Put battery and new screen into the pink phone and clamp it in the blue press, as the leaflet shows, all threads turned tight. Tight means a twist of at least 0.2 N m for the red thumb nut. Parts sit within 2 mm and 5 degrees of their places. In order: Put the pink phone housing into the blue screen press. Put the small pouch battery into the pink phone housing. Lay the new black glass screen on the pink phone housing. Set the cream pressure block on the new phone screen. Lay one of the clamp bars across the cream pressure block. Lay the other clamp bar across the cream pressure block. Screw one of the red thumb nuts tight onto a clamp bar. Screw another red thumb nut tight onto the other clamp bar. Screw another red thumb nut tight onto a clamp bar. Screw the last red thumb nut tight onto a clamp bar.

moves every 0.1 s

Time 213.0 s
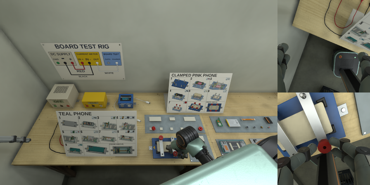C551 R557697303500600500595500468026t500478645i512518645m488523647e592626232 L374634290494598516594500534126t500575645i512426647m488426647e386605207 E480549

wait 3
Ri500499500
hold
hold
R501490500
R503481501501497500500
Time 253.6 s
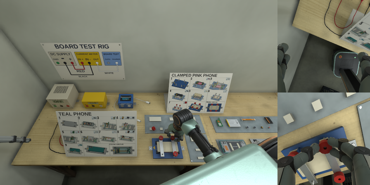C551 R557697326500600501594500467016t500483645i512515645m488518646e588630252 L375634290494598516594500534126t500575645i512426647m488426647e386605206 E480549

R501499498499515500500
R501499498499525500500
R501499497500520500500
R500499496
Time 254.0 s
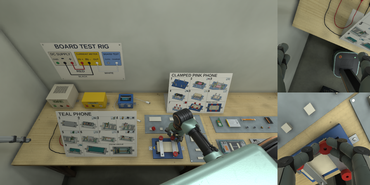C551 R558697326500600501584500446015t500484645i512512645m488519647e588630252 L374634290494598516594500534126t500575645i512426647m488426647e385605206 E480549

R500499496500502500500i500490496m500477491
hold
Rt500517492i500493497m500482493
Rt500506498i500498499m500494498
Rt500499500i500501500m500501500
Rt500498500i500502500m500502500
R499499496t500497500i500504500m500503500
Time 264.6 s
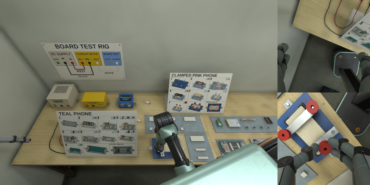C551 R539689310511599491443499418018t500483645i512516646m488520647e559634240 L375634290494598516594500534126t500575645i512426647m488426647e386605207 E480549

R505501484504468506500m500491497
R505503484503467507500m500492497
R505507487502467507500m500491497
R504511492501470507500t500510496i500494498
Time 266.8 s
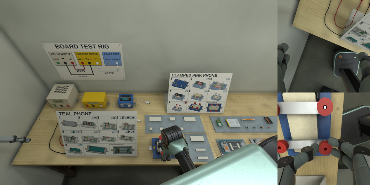C551 R541695303500600500504500400018t500483645i512516646m488520646e568631229 L375634290494598516594500534126t500575645i512426647m488426647e386605207 E480549

R501503499
R501503499
R501501500
Rt500509497i500494498
Rt500510496i500493497m500491497
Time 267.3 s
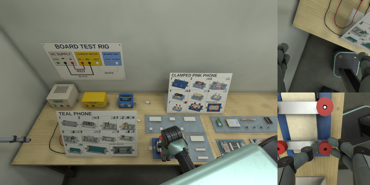C551 R541696304500600500504500400018t500483645i512516646m488520646e568632229 L375634290494598516594500534126t500575645i512426647m488426647e386605207 E480549

R501500500500503500500t500512495i500492497m500489497
R502500499500523500500
R502500498500544500500
R502500498500556500500
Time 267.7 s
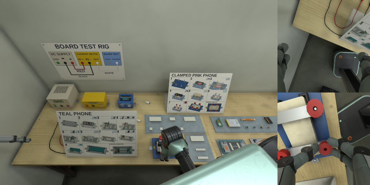C551 R541696303500600500473500404017t500483645i512515646m488520646e568631229 L374634290494598516594500534126t500575645i512426647m488426647e386605207 E480549

R501500497500559500500t500510496i500494498m500491497
R501500497501560500500t500508497i500495498
R501500497501558500500t500510496i500494498
R500500498500560500500t500512496i500493498m500490497
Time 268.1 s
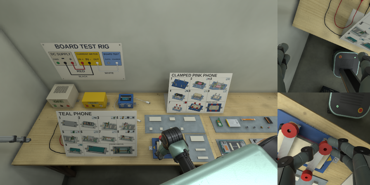C551 R541696302500600501410500456017t500483645i512515646m488520646e568631227 L375634290494598516594500534126t500575645i512426647m488426647e386605207 E480549

R500500498500560500500m500489497
R500500498500561500500
R499500498500561500500
R499500499500561501500
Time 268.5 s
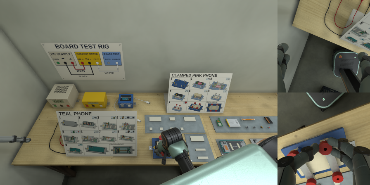C551 R540696302500600500408500539017t500483645i512515646m488520646e567631227 L375634290494598516594500534126t500575645i512426647m488426647e386605207 E480549

R499500499500563501500
R499500500500561500500
R499500500500559500500
R499500500500558500500
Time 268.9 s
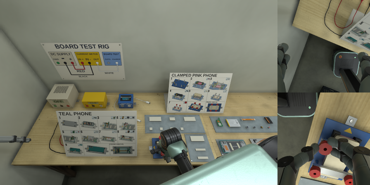C551 R540696302500600501472499596017t500483645i512515646m488520646e566631227 L375634290494598516594500534126t500575645i512426647m488426647e386605207 E480549

R500500501500559500500
R500500501499560500500t500510496i500494498m500490497
R500500501500558501500t500511496i500493498
R501500501500559501500t500508497i500496499m500492498
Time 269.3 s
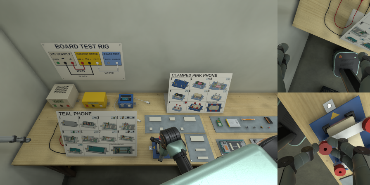C551 R539696302500600500553500585017t500483645i512515646m488520646e565631227 L375634290494598516594500534126t500575645i512426647m488426647e386605207 E480549

R501500501500558500500t500509496i500495498m500491497
R501500501500559500500
R502500501500559500500t500508497i500495498m500492498
R502500501500558500500t500509496i500494498m500490497
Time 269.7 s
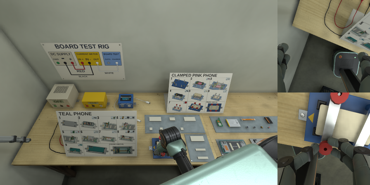C551 R539696303500600500599500517017t500483645i512515646m488520646e566631228 L375634290494598516594500534126t500575645i512426647m488426647e386605207 E480549

R502500501500558500500t500511496i500493498m500489497
R503499500500560501500t500508497i500495499m500492498
R503499500500558501500
R503500500500555500500t500507497i500496498m500493498
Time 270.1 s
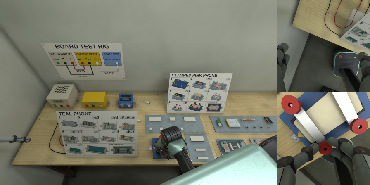C551 R540696304500600500578500438018t500483645i512515646m488520646e567632229 L375634290494598516594500534126t500575645i512426647m488426647e386605207 E480549

R502500499500535500500t500503499i500499499m500498499
Rt500499500i500501500m500501500
Rt500498500i500502500m500502500
R501500500500500500500i500502500m500502500
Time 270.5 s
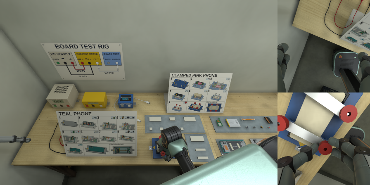C551 R540696304500600500556500417021t500481645i512517646m488522646e567632229 L374634290494598516594500534126t500575645i512426647m488426647e386605207 E480549

hold
R501499499500496500500
R500499499500476500500
R500499499500455500500m500498500
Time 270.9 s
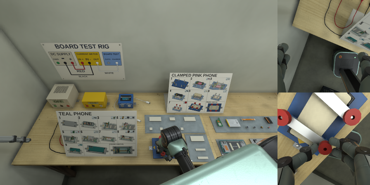C551 R540696304500600500572500431023t500481645i512518646m488523646e567632229 L375634290494598516594500534126t500575645i512426647m488426647e386605207 E480549

R500499498500443500500m500497500
R500499498500441500500
R501500498500441501500
R501500498500440501500
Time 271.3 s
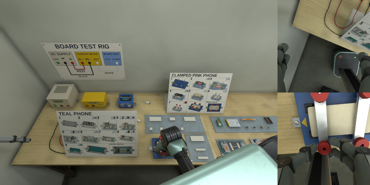C551 R540696303500600500600500508022t500480645i512518646m488520646e567632229 L375634290494598516594500534126t500575645i512426647m488426647e386605207 E480549

R502500498501441500500
R502499498501440500500
R502499498500440500500t500501499
R502499498500441500500t500502499
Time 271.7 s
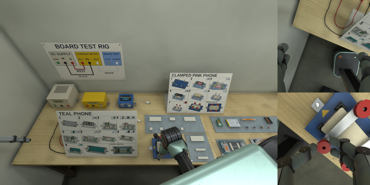C551 R540696303500600500560500580023t500479645i512518646m488520646e567631228 L375634290494598516594500534126t500575645i512426647m488426647e386605207 E480549

R502500499500440500500
R502500500500441500500
R502499500500441500500
R502499500500440500500t500502499
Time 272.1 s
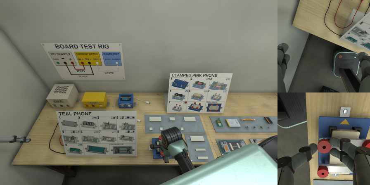C551 R540696303500600500479500598023t500480645i512519646m488520646e567631228 L375634290494598516594500534126t500575645i512426647m488426647e386605207 E480549

R502499500500440500500
R502500500500441500500
R502499500500441501500t500502500
R502499500500441501500
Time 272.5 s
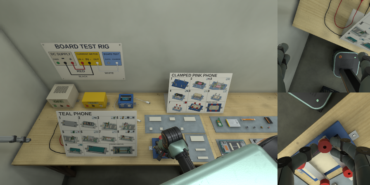C551 R541696303500600500413500549022t500481645i512520646m488520646e568631228 L375634290494598516594500534126t500575645i512426647m488426647e386605207 E480549

R501499500500441500500
R501500500500441500500i500497499
R501500500500440500500
R501499500501441500500i500497499
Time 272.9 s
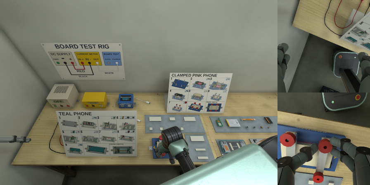C551 R541696303500600500406500467021t500481645i512519646m488520646e568631228 L375634290494598516594500534126t500575645i512426647m488426647e386605207 E480549

R500499500501442500500
R500499500500440500500t500500501i500497499
R500500500500441500500t500500501
R500500500500440500500t500501500i500497500
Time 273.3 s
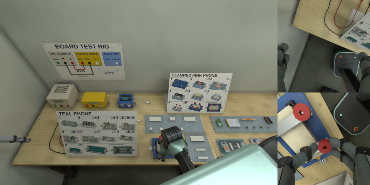C551 R540696303500600500463500407022t500481646i512518646m488520646e567631229 L374634290494598516594500534126t500575645i512426647m488426647e386605207 E480549

R500500499500442500500i500500501
R500499500500458500500i500501501m500496501
R500499499500480500500t500504499i500499500m500499500
Rt500509497i500495498m500496499
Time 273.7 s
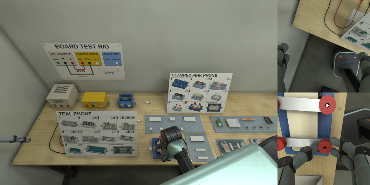C551 R540696303500600500511500401020t500481646i512519647m488519647e567631228 L375634290494598516594500534126t500575645i512426647m488426647e386605207 E480549

Rt500509497i500493498m500495498
Ri500494498
Rt500508497m500495498
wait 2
R502499499500524500500
R502499499500548500500
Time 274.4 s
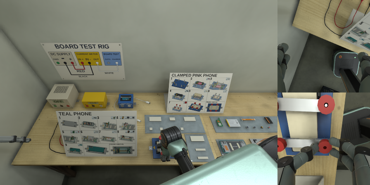C551 R540696303500600500499500400018t500482645i512518646m488518646e567631228 L375634290494598516594500534126t500575645i512426647m488426647e386605207 E480549

R502499499500558500500
R502499499500559500500t500510496i500493498m500494498
R502499498500559500500t500512495i500492497m500493497
R502499498500559500500m500492497
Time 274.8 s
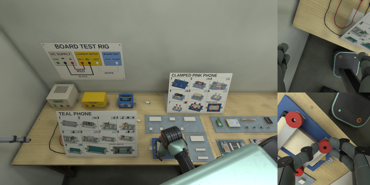C551 R541696303500600500425500434018t500483645i512518646m488518646e567631228 L375634290494598516594500534126t500575645i512426647m488426647e386605207 E480549

R501499498500559500500
R501499498500560500500
R501499498500559500500
R501499499500560500500
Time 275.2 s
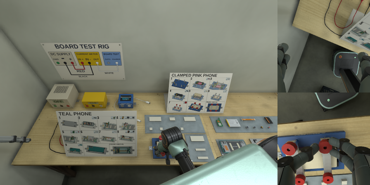C551 R541696302500600500401500514018t500483645i512518646m488518646e568631228 L375634290494598516594500534126t500575645i512426647m488426647e386605207 E480549

R500499499500559500500
R500499499500560500500
R500499499501560500500
R500499499501560500500
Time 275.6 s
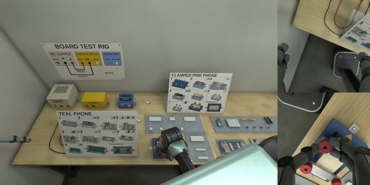C551 R540696302500600500445500583018t500483645i512518646m488518646e567631227 L375634290494598516594500534126t500575645i512426647m488426647e386605207 E480549

R500499500500559500500
R500499500500560500500t500508497i500494498m500494498
R500499500500561500500m500495498
R500499500500559500500t500509497m500494498
